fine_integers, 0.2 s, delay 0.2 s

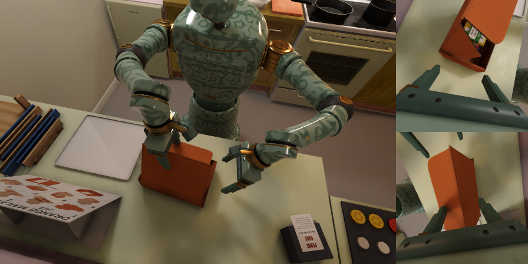R 677 -10 201, 3 16 -99, 100 1 3, 74. L 655 159 119, 16 -49 -86, -98 -18 -7, 99. Base. Camera 929 124 711, -56 -13 -82, -28 96 4
67748,-1020,20081,-21393,-21644,-2035,7434,65546,15860,11894,21190,-18010,6538,9890,0,0,0

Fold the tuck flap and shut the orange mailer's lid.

66692,-887,18418,-21757,-21283,-2027,7417,66523,14064,9538,19558,-19924,4466,9890,-3,-12,2
